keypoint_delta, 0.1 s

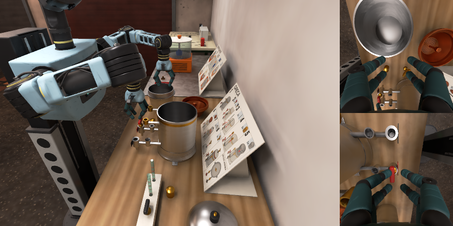R -161 484 732, -1 100 0, -100 -1 10, 17, tips 19 -17 130, 19 17 131, -19 16 131, -19 -17 130. L -36 433 975, 0 100 -1, 99 0 -11, 44, tips 19 30 131, 19 -30 131, -19 -30 131, -19 30 131. Base. Camera 634, -1 55 84, 100 2 0

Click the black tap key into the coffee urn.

R499462489502501500493500501t500500501i500501500m500501500r500500500 L500500500496500501505500500t500500500i500500500m500500500r500500500 B500500500
